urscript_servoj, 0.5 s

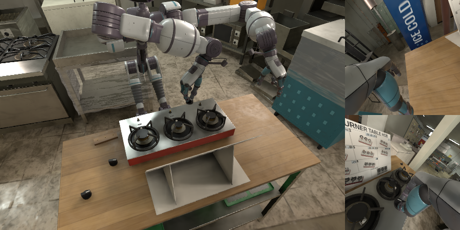R joints 146 3 -111 100 -79 107 -18, 632 87 182, 3 -5 -100, 27 -96 6, 0, tips 21 45 153, 24 74 154, 9 55 79. L joints 148 84 -115 111 68 -64 47, 689 524 159, 0 0 -100, -97 -25 0, 68, tips 22 2 153, 21 -118 154, 9 -54 93. Torso joints 402. Base. Camera 1336 -237 817, -68 22 -70, 33 94 -2
servoj([2.5538, 0.0601, -1.9410, 1.7399, -1.3791, 1.8612, -0.3154]) # right
rq_move(255) # right
set_thumb([0.021, 0.045, 0.153]) # right
set_index([0.024, 0.074, 0.154]) # right
set_middle([0.009, 0.055, 0.079]) # right
servoj([2.5758, 1.4609, -2.0085, 1.9400, 1.1785, -1.1250, 0.8252]) # left
rq_move(109) # left
set_thumb([0.022, 0.002, 0.153]) # left
set_index([0.021, -0.118, 0.154]) # left
set_middle([0.009, -0.054, 0.093]) # left
set_torso([0.402])
set_base([0.000, 0.000, 0.0000])

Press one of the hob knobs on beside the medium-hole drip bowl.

servoj([2.3599, -0.1044, -1.8366, 1.5485, -1.2681, 2.0017, 0.0627]) # right
set_thumb([0.023, 0.053, 0.150]) # right
set_index([0.026, 0.067, 0.152]) # right
set_middle([0.009, 0.055, 0.078]) # right
servoj([2.5795, 1.4685, -2.0061, 1.9459, 1.1812, -1.1239, 0.8152]) # left
set_base([0.000, 0.000, 0.0002])
